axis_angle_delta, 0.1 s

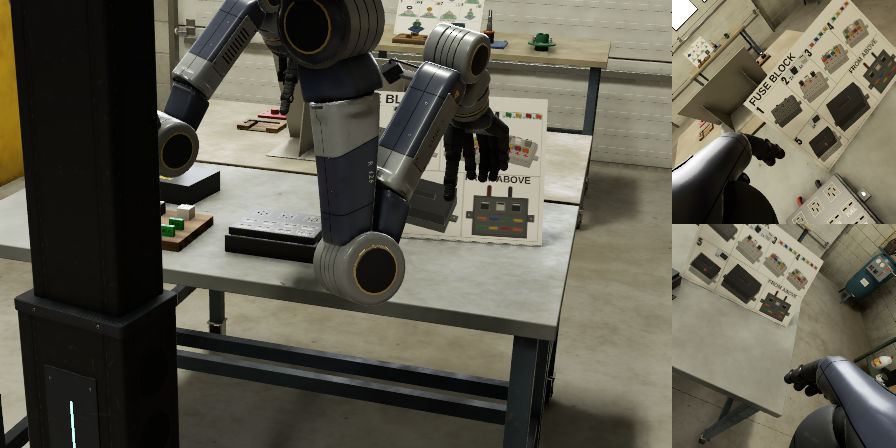R 334 -309 263, 0 0 -100, 100 0 0, 96, tips 15 -12 123, 21 106 124, 4 106 125, -13 107 122, -28 104 102. L 536 70 298, 0 0 -100, -100 0 0, 96, tips 15 12 123, 23 -106 124, 6 -106 125, -10 -40 71, -21 -38 71. Base. Camera -966 -728 680, 85 41 -34, 44 -90 3

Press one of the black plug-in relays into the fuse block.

right position: 0.0 0.0 0.0; rotation: -0.51 -0.86 0.03 0.1
left position: 0.0 0.0 0.0; rotation: -0.68 -0.69 -0.26 0.1; thumb: 0.0 0.0 0.0; index: 0.0 0.0 0.0; middle: 0.0 0.0 0.0; ring: 0.0 0.0 -0.2; little: 0.0 0.0 -0.8
base: 0.0 0.0 0.0
